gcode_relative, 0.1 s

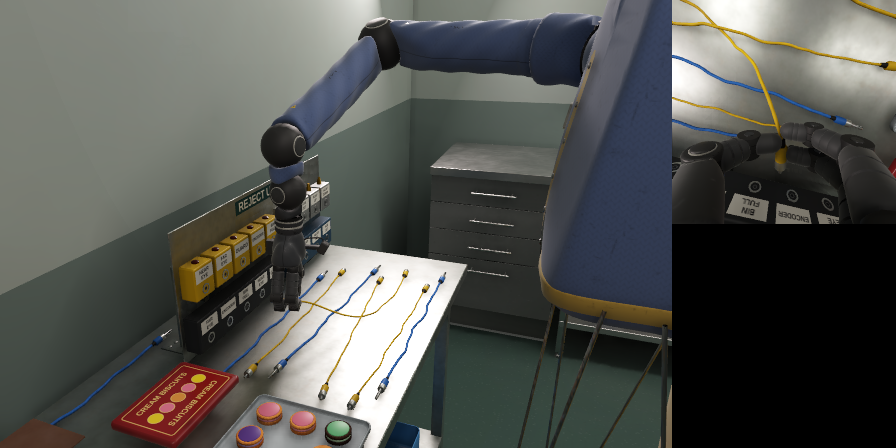R 686 -44 90, 2 0 -100, -23 97 0, 1, tips 0 -14 158, 15 5 160, -15 13 161. Base. Camera 150 938 689, 37 -86 -35, -92 -39 -2

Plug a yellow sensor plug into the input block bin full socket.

G91 G1 X13.5 Y-3.5 Z-6.1 A-0.1 B-0.2 C-4.0 S0.0
M100 (middle) 0.0 -0.9 -0.7
